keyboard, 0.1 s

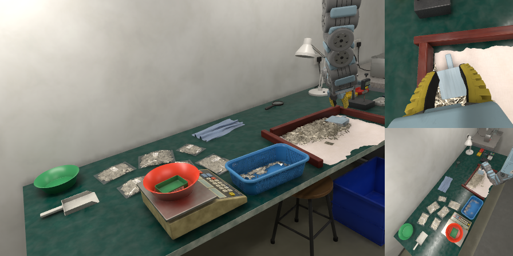R 796 652 1680, 38 87 32, 65 0 -76, 49. Base. Camera 1503, -5 37 93, 99 13 0

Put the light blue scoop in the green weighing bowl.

> x1
